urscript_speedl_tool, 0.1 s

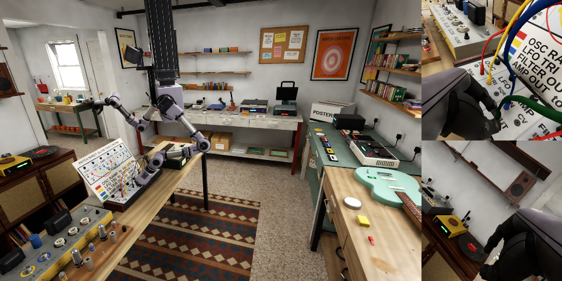R -993 420 1703, -48 87 4, -87 -48 -3, 7, tips 15 31 124, 22 62 125, 5 44 74, -11 40 66, -27 38 60. L -503 772 1154, -39 79 47, 53 -22 82, 0, tips 14 -38 124, 21 -54 125, 5 -44 69, -11 -40 61, -27 -38 56. Base. Camera 1678, -1 38 92, 100 3 0

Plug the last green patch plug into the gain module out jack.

speedl(in_tool([0.000, 0.000, 0.000, 0.00, 0.00, 0.00]), a=5) # right
rq_move(236) # right
set_thumb([0.000, 0.000, 0.000]) # right
set_index([0.000, 0.000, 0.000]) # right
set_middle([0.000, 0.000, 0.000]) # right
set_ring([0.000, 0.000, 0.000]) # right
set_little([0.000, 0.000, 0.000]) # right
speedl(in_tool([-0.002, -0.004, 0.004, 0.00, 0.00, 0.00]), a=5) # left
rq_move(255) # left
set_thumb([0.000, 0.000, 0.000]) # left
set_index([0.000, 0.000, 0.000]) # left
set_middle([0.000, 0.000, -0.019]) # left
set_ring([0.000, -0.010, -0.016]) # left
set_little([-0.001, -0.010, -0.022]) # left
set_base([0.000, 0.000, 0.00])
